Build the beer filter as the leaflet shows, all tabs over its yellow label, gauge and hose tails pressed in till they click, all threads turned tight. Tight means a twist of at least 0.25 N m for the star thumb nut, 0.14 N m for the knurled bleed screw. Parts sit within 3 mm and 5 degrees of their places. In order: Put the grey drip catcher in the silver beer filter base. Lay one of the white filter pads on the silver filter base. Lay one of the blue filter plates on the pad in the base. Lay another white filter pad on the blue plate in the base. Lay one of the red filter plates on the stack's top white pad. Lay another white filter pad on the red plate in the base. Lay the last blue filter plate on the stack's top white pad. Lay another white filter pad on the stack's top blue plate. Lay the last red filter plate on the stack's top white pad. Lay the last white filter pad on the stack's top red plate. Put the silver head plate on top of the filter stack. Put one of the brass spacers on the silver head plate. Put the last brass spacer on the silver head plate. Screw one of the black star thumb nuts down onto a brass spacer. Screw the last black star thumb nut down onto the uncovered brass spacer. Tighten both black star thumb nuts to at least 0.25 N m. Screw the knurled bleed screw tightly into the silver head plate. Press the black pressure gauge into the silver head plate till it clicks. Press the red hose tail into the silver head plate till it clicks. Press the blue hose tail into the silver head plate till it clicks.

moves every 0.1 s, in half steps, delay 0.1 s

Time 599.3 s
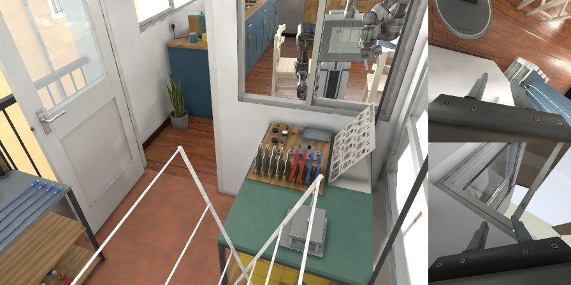C537 R651743693504444417440432543050e657747810 L728701688528596492591471470050e751586691

B501500447
B502500441
B502500437
R499500502 B502500433
B502500431
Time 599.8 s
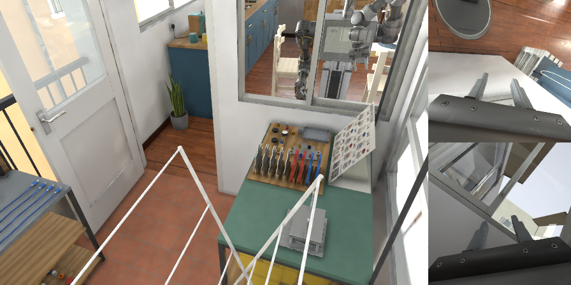C537 R634743707484445418452432555050e667747820 L708701685525596486582471451050e732586683

B502500427
B502500424
B502500422
B502500419
B502500418
